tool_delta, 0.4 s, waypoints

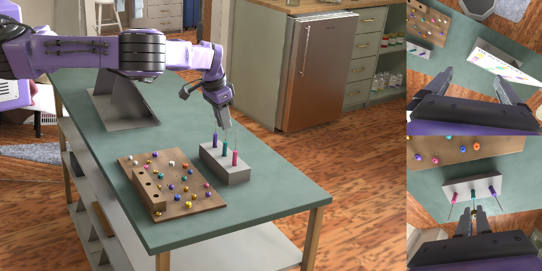R 81 569 1219, 26 96 13, -45 0 90, 14. L -221 318 1485, 0 100 1, -63 0 77, 94. Base. Camera 721, 2 45 89, 100 -4 0

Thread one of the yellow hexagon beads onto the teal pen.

R513499540500500500496 L500500501500500500500 B500500500
